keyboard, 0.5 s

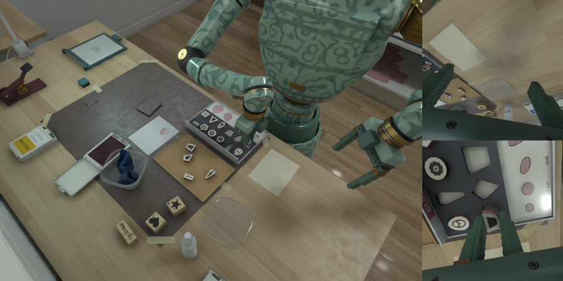R 136 717 551, 0 100 -1, 67 1 74, 19. L 344 577 366, -41 91 -2, 5 0 -100, 100. Base. Camera 753, 2 80 60, 100 -2 0

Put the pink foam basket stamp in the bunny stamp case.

R> f21 s1 q1 x8
